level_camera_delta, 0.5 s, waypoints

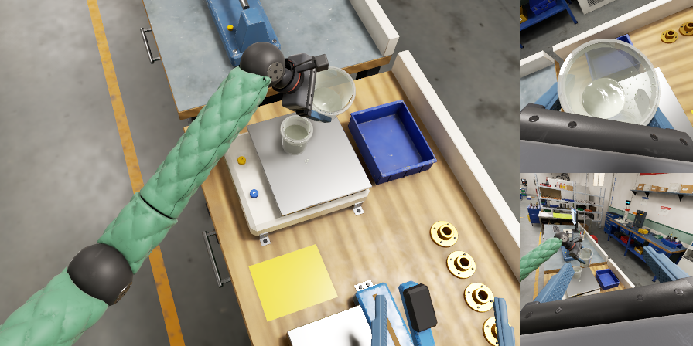R 201 515 102, 14 7 99, 92 -38 -11, 110. L 163 840 633, 71 68 17, -13 37 -92, 96. Camera 1128, 1 89 46, 100 -1 0

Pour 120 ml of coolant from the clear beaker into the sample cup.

R500500500500500500500 L541498456464500502490
